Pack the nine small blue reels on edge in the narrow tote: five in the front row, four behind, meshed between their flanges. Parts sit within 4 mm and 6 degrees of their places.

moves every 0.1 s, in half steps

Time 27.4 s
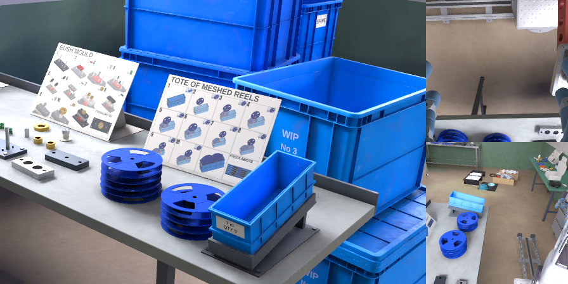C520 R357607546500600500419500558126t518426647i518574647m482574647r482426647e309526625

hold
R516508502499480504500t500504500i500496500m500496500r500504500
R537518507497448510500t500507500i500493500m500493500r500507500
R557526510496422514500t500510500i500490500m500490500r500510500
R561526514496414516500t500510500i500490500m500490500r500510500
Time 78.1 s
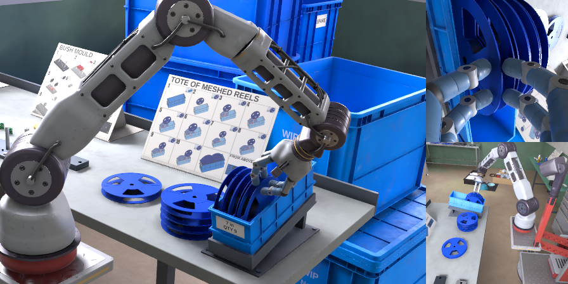C520 R544652589458576550429438534014t518485645i518515646m482515646r482486646e493552550

Ri500502501
hold
R496484497
R493456493
R477446509495502495500
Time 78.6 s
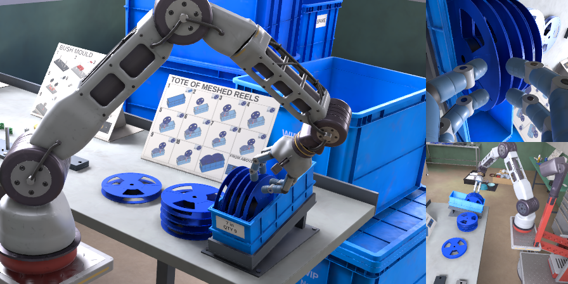C520 R544648588457575550430438534018t518483646i518517647m482517647r482483647e491550550

R454464544485508490500
R432486576476512487500
R424496587472514484500
R422500589472514482500
R422504591472514482500
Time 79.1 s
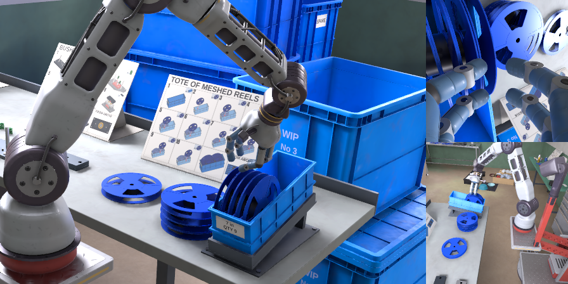C520 R528644605471588537427454551018t518483646i518517647m482517647r482483647e471538558

R422508591472514482500
R422510591470514482500
R422510591472514482500
R422514591472514484500
R422518589472514484500
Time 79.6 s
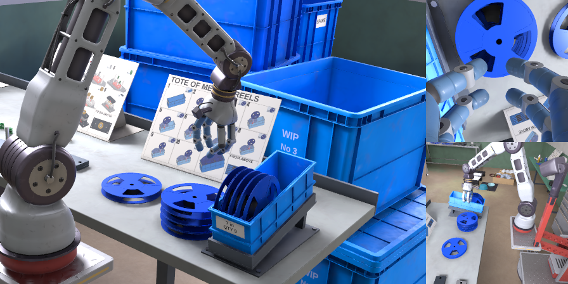C520 R509647627488598516429480568018t518483646i518517647m482517647r482483647e454534568

R422522589472514482500
R424524589472514482500
R424528589472516484500
R424530589472516484500
R424532589472516482500
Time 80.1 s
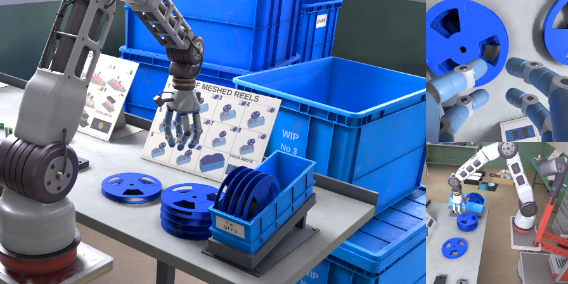C520 R492653646502600494436506577018t518483646i518517647m482517647r482483647e448538586

R426536587472514482500
R426540585472514484500
R426542585472514484500
R426546585472514482500
R429548583470514482500
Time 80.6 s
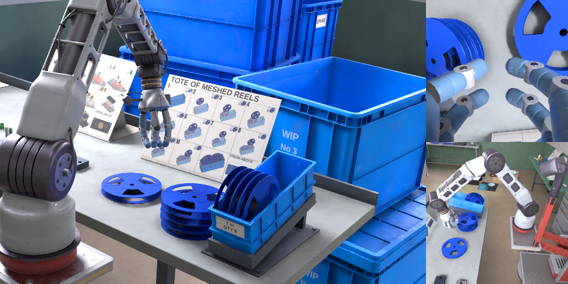C520 R472663669516593466451538578018t518483646i518517647m482517647r482483647e442554613

R429552581470514482500
R431556580472514484500
R431560580472514484500
R438560575474514484500
R443558567476512485500
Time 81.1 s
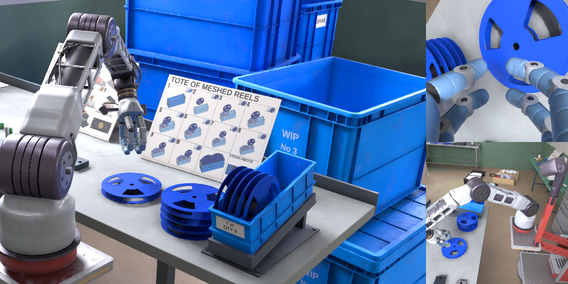C520 R457675687523579444466561572018t518483646i518517647m482517647r482483647e433587640

R457546549481510487500
R478528527489506494500
R495508507
R502500500
hold
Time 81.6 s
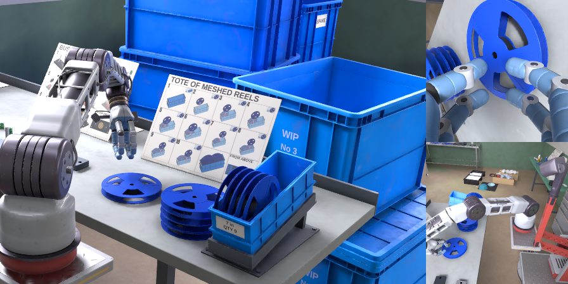C520 R450682695524571434475571566018t518483646i518517647m482517647r482483647e430607647

R500502500
R499522506
R498548516500498500500
R498564518
R496558514
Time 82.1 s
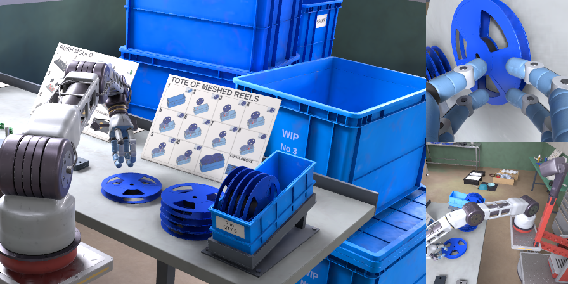C520 R449691697525571434474571566018t518483646i518517647m482517647r482483647e429616649

R499546508
R499536504
R503524496
R503518490
R504510486
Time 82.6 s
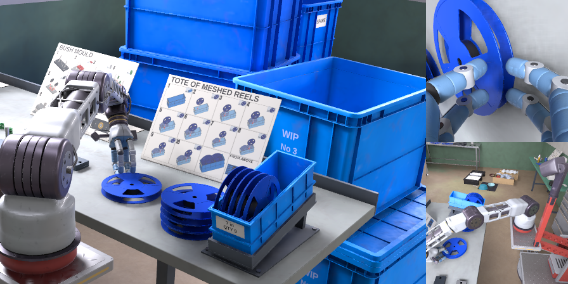C520 R449699697525571434474571566018t518483646i518517647m482517647r482483647e429623650

R504506488
R503502490
R505502493i500499500m500499500r500501500
R503500492t500504500i500496500m500496500r500505500
R503500494i500495500m500495500
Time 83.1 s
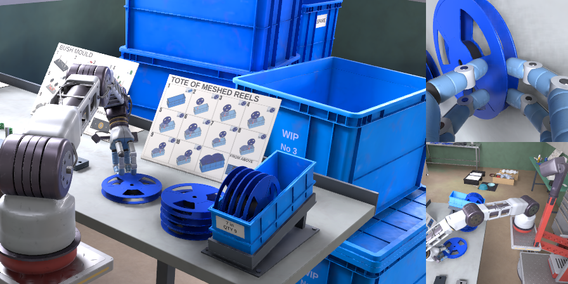C520 R450699695525571434474570566014t518485646i518515647m482514647r482485647e430618649

R501498496t500504500r500505500
Rt500504500i500495500m500495500r500505500
R500496500t500504500i500495500m500495500r500505500
Rt500504500i500498500m500499500r500501500
Rt500504500i500500499
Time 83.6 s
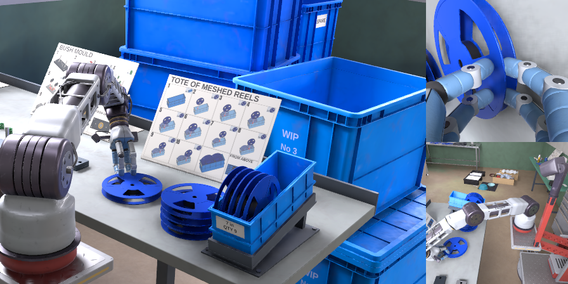C520 R450699694525571434474571566006t518490647i518511647m482511647r482488648e430617649

Rt500502499i500494497m500494497r500507497
Rt500506497i500486494m500486494r500513494
R502494498t500509495i500480491m500480491r500518492
R503480494r500518492
R507462491i500483492m500482492
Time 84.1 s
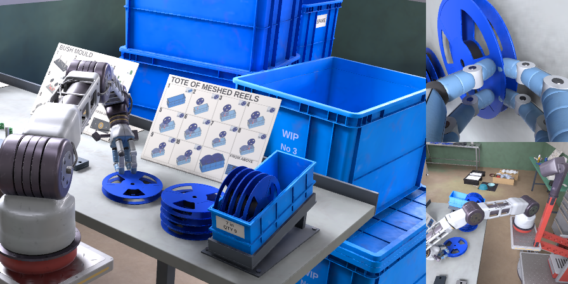C520 R451696694525571434474571566001t518492645i518508646m482508646r482489647e430615649

R512442485m500483492r500519492
R517424476502500500500t500509496i500485493m500484493
R523406467508496503500m500485493r500517492
R530396459513494508500
R536390454519490511500r500514493
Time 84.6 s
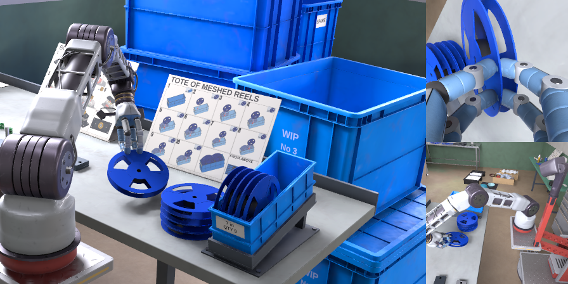C520 R456675686525575439470566569000t518493645i518507646m482507646r482493646e432591641

R541394449521488513500
R541396445523488513500
R546402441523488513500
R548404438523488513500
R553406434523488513500
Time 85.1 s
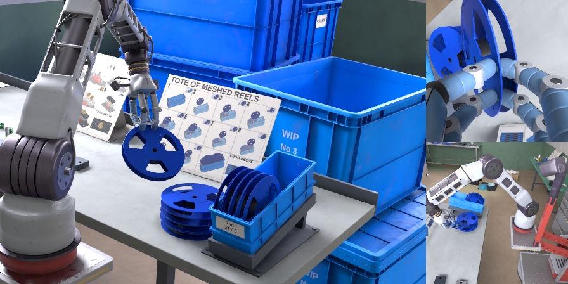C520 R468650672521588458455547576000t518493645i518507646m482507646r482493646e437557617

R557412433523488513500
R558416429523488513500
R560420427523486513500
R562422423523486513500
R565428422521488513500
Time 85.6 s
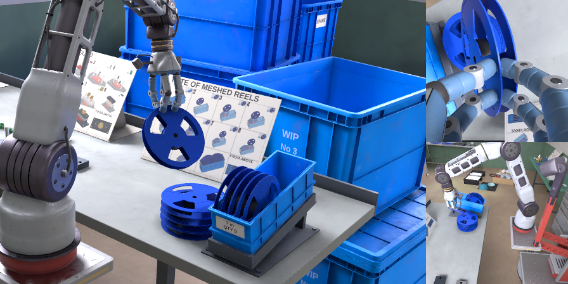C520 R483630655514597479442525578000t518493645i518507646m482507646r482493646e441537588

R567434420521488513500
R567438418521488513500
R569442416523488511500
R572446413523488511500
R574452411523486511500
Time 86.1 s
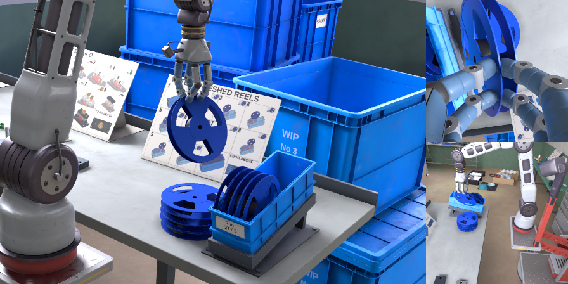C520 R498617636505600498434505575000t518493645i518507646m482507646r482493646e440529565

R574456411521486513500
R574462409521488513500
R576468409521488513500
R577472407523488511500
R577478407523486513500
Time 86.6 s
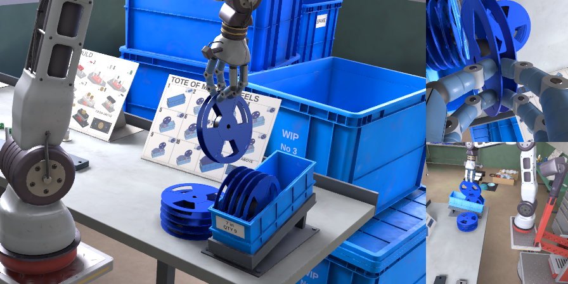C520 R518607612491598520426481564000t518493645i518507646m482507646r482493646e442528555

R577482405523486513500
R579490405521486513500
R577492405521488511500
R579498407521488511500
R574500411521488511500i500487495r500513494
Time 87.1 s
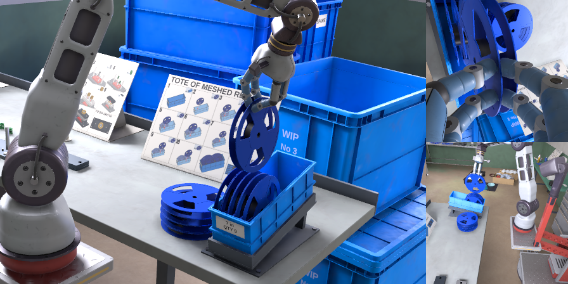C520 R537605589478591536423461550000t518493645i518507646m482507646r482493646e457532550

R565506422519490511500
R546506439513492508500
R524504469507496505500
R507500491
hold
